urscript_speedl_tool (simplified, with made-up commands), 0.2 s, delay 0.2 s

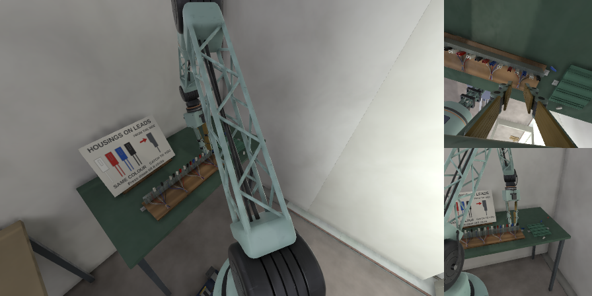R -91 689 816, 23 95 -22, 52 7 85, 34. Camera 820, 0 65 76, 100 0 0

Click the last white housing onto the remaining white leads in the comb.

speedl(in_tool([-0.139, 0.155, 0.034, 0.01, 0.59, -0.35]), a=5)
rq_move(206)
